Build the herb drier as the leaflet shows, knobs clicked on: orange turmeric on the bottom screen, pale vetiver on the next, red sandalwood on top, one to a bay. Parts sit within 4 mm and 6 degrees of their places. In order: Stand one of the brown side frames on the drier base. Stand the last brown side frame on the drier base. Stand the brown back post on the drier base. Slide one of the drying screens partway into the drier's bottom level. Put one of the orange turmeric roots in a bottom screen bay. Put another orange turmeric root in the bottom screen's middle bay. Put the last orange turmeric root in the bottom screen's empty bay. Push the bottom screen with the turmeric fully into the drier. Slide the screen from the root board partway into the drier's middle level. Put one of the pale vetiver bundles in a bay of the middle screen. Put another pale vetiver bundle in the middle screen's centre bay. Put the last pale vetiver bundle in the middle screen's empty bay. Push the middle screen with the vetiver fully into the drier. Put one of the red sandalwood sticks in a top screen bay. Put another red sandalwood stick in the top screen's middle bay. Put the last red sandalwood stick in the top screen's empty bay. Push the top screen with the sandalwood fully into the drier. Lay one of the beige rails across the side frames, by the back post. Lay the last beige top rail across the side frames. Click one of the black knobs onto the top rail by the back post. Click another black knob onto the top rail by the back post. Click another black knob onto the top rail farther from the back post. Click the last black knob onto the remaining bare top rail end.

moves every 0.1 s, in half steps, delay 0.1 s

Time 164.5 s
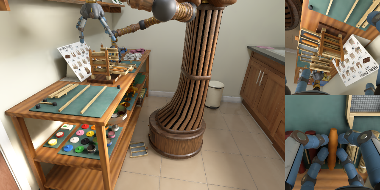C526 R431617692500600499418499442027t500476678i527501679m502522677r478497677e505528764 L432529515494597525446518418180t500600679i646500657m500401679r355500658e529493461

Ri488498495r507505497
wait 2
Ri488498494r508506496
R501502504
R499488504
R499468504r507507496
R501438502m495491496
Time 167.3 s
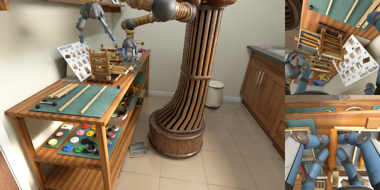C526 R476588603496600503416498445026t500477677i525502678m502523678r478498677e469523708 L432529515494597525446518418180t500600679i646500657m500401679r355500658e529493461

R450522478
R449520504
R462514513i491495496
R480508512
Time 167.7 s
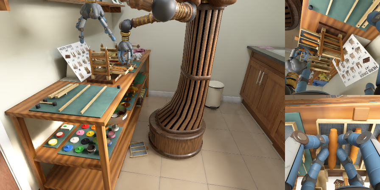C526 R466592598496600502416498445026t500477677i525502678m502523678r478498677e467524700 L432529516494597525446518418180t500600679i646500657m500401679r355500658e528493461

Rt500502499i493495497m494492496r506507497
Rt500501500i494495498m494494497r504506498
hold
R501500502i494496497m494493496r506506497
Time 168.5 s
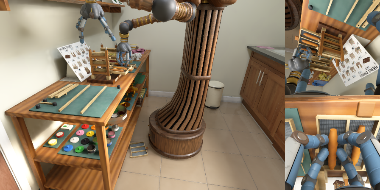C526 R465595599495600502417497444027t500476678i525501678m502523677r477498677e468525702 L432529515494597525446518418180t500600679i646500657m500401679r355500658e529493461

R501510504
hold
hold
Ri496497498m496495498r505504498
Rt500501499i499499499m499498499r502502499
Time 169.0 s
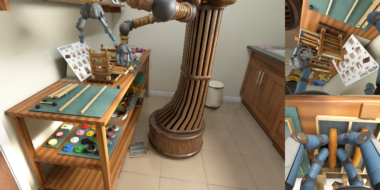C526 R464597599495600502419497442027t500476678i526501678m502523677r477498677e468527702 L432529515494597525446518418180t500600679i646500657m500401679r355500658e529493461

Rt500499500i501500500m500501500r499500500
Rt500498500i501500500m500501500r498500500
Rt500498500i502500500m499502500r497501500
Rt500498500m499502500r498501500
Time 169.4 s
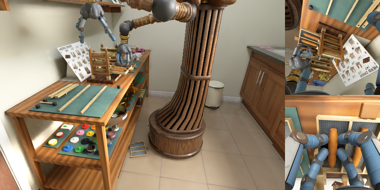C526 R464597599495600502419496442030t500475678i527501678m502524677r475497677e468527702 L432529515494597525446518418180t500600679i646500657m500401679r355500658e529493461

hold
R501496502t500498500i502499500m499502500
R502490501t500498501
R505480503t500498501i502500500
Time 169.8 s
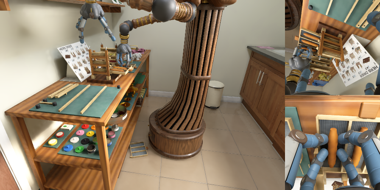C526 R464597599495600502419496442033t500474678i528501678m501526677r474498677e468526702 L432529515494597525446518418180t500600679i646500657m500401679r355500658e529493461

R510470499i500500501e495484495
R520458488499502504500t500499500m500501501r498501501e490474480
R530454473501502512500m499502501
R533472454504502524500t500499500i500499500r497501501
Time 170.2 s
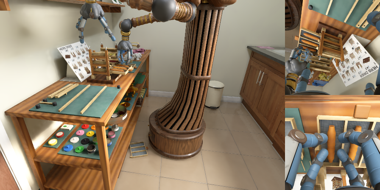C526 R467590597492600501418494443035t500472679i529501679m501527678r473499678e467523701 L432529516494597525446518418180t500600679i646500657m500401679r355500658e529493461

R531498441506502529500r498501501
R527508441505504532500
R522510450504504530500m500501501e497490414
R518514466503502520500e500492434
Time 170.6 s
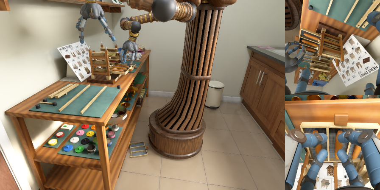C526 R472589585471595506420479444037t500471679i529500679m500528678r471500679e465519683 L432529515494597525446518418180t500600679i646500657m500401679r355500658e529493461

R512518482501500512500
R505510495
hold
R502498501
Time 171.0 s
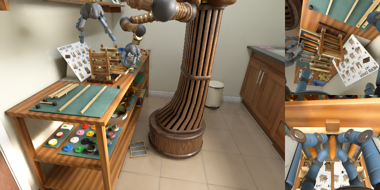C526 R473591581463593507421473444038t500471679i529500679m500529679r471500679e465518673 L432529515494597525446518418180t500600679i646500657m500401679r355500658e528493461

hold
hold
hold
R502506501t500494500i506500500m500506500r494500500
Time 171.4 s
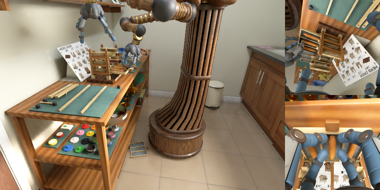C526 R474591581463593507422473444038t500471679i529500679m500529679r471500679e465518673 L432529515494597525446518418180t500600679i646500657m500401679r355500658e528493461

R502512501t500489500i511500500m500511500r489500500
R502514501t500489500i511500500m500511500r489500500
R502514501
R501514502
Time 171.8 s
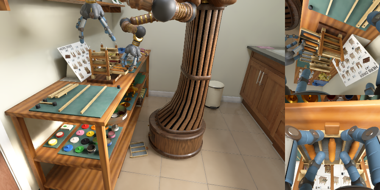C526 R474594580463593507422473444058t500461679i539500679m500539679r462500679e465520673 L432529515494597525446518418180t500600679i646500657m500401679r355500658e528493461

R501514502
R499512504
R497510503
R493506504
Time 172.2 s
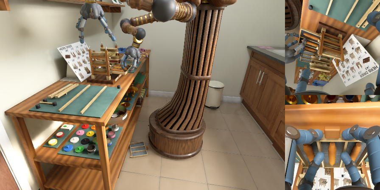C526 R473597581463593507422474444062t500459679i541500679m500541679r460500679e466522674 L432529515494597525446518418180t500600679i646500657m500401679r355500658e528493461

R493500504
R489496505
R483494507
R481492507e496488509
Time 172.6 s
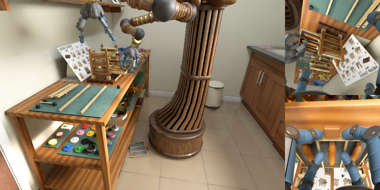C526 R471598581463593507422473444062t500459679i541500679m500540679r460500679e466522675 L432529515494597525446518418180t500600679i646500657m500401679r355500658e528493461

R479492508
R474492509
R467494509
R461498511
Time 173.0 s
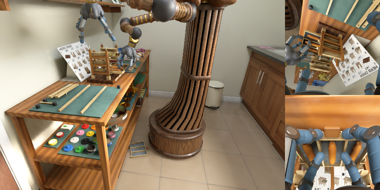C526 R465596583464593507422474444062t500459679i541500679m500540679r460500679e465520677 L432529515494597525446518418180t500600679i646500657m500401679r355500658e528493461

R458498512e498490515
R458498512e497488513
R458498512
R460498511
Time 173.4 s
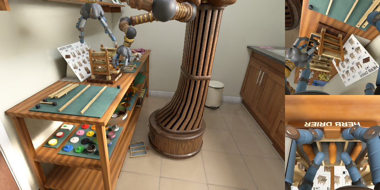C526 R455596585464593507421474444062t500459679i541500679m500540679r460500679e464518681 L432529515494597525446518418180t500600679i646500657m500401679r355500658e529493461

R459498509
R461498511
R465498510e499494504
R475498507e499492502
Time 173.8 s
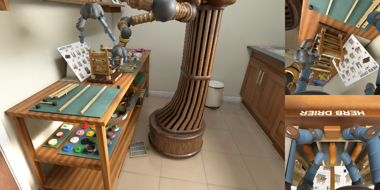C526 R446596587464593507421474444062t500459679i541500679m500540679r460500679e464518684 L432529515494597525446518418180t500600679i646500657m500401679r355500658e529493461

R483498507
R493498504
hold
hold
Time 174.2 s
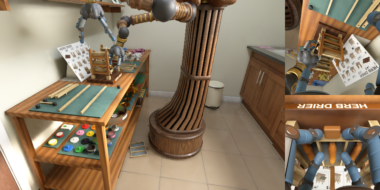C526 R443596587463593507422473444062t500459679i541500679m500540679r460500679e464516685 L432529515494597525446518418180t500600679i646500657m500401679r355500658e529493461

hold
R501500502
R499500502
hold
R501498502
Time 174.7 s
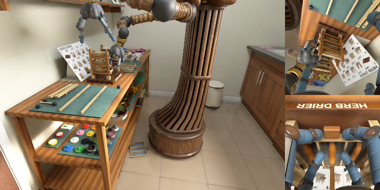C526 R442596587463593507422473444062t500459679i541500679m500540679r460500679e464516685 L432529515494597525446518418180t500600679i646500657m500401679r355500658e529493461

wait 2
R516496500t500497500i503500500m500503500r497500500
R534494497t500492500i508500500m500509500r491500500
R558492492t500486500i514500500m500514500r486500500
R575490494499500498500t500483500i517500500m500517500r482500500e501504481
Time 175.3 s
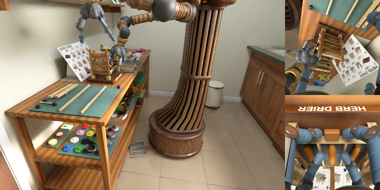C526 R447596586463593507422473444072t500454679i545500679m500545679r455500679e464517684 L432529515494597525446518418180t500600679i646500657m500401679r355500658e529493461

R588488509499500490500t500482500i519500500m500519500r481500500e501504502
R593488528497500480500t500485500i516500500m500516500r484500500e503512526
R588488548494500472500
R578488564493500469500
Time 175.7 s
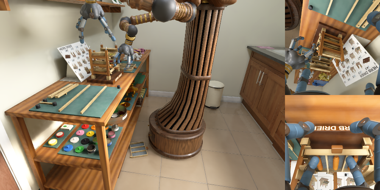C526 R464594588470595506420478444109t500435679i564500679m500563679r436500679e465518686 L432529515494597525446518418180t500600679i646500657m500401679r355500658e529493461

R565490577495500466500
R551494587495500468500e523522599
R527498596497500476500
R502502603500500484500
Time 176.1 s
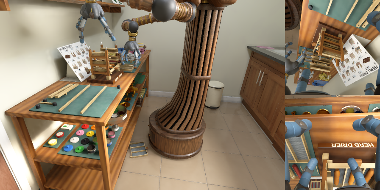C526 R479592604492600501417494445118t500431679i568500679m500568679r432500679e469524706 L432529516494597525446518418180t500600679i646500657m500401679r355500658e528493461

R481506603499500490500
R467508598e540492599
R461508598501498498500e540484591
R458508597502498499500e544490585
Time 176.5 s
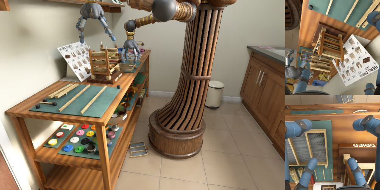C526 R476593625499600499417499444118t500431679i568500679m500568679r432500679e477525730 L432529515494597525446518418180t500600679i646500657m500401679r355500658e529493461

R458510597e547490580
R460512594500498500500e549490573
R465522584e546496560
R473532568
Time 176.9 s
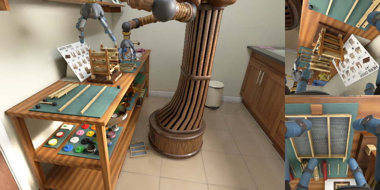C526 R467596646500600499418500443118t500431679i568500679m500568679r432500679e488523749 L432529515494597525446518418180t500600679i646500657m500401679r355500658e529493461

R485534542502500501500
R494530516
R499518504
hold
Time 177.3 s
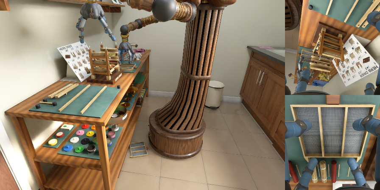C526 R463603656500600500418500442118t500431679i568500679m500568679r432500679e494525755 L432529516494597525446518418180t500600679i646500657m500401679r355500658e529493461

hold
hold
R502512501
R502526501
